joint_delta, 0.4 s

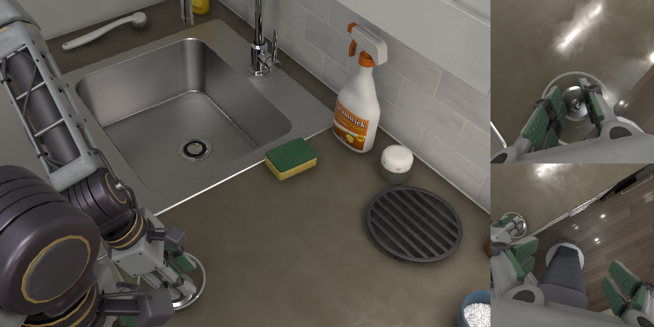R joints 136 11 -105 76 -46 97 -119, 506 41 1228, 0 0 -100, 0 -100 0, 112. L joints -12 130 10 135 88 -50 78, 483 313 960, 41 10 -91, 26 -97 1, 34. Torso joints 269. Camera 685 -127 1737, -13 67 -73, 98 19 0

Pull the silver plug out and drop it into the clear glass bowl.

R500500500501500500500500 L541491507500546470465500
